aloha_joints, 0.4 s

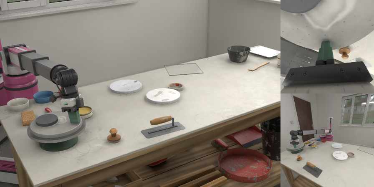R joints 46 99 289 300 0 -89 -44, 744 -820 113, 13 -13 -98, 3 99 -12, 0. Camera 1398 -2091 822, -25 88 -39, 97 26 -4
[0.795, 1.726, 0.289, 0.300, 0.001, -1.547, -0.774, 0.00]

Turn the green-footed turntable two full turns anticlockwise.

[0.786, 1.732, 0.257, 0.267, 0.001, -1.553, -0.764, 0.00]
